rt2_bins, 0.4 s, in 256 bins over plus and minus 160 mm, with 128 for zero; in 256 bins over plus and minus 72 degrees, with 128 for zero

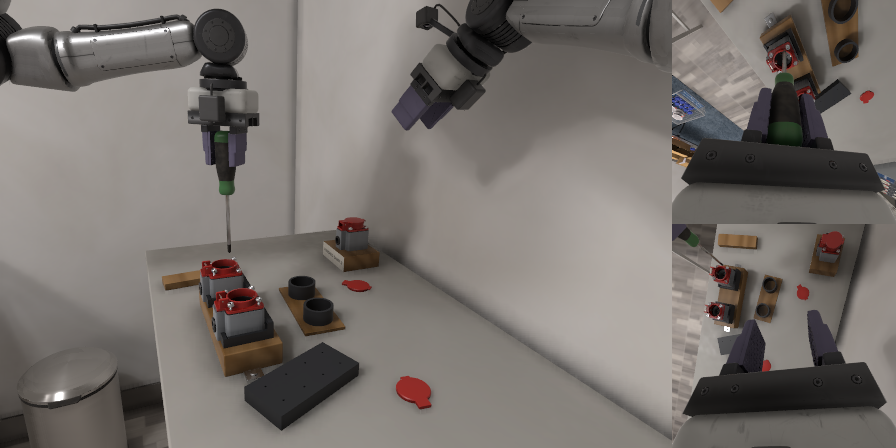R 293 -176 346, 29 60 -74, 91 -42 1, 50. L 220 109 267, -2 0 -100, 10 -99 0, 29. Base. Camera -353 -271 372, 91 30 -30, 33 -94 4

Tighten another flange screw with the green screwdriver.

0 128 128 128 128 128 128 120 132 123 128 128 128 219 255 128 128 128
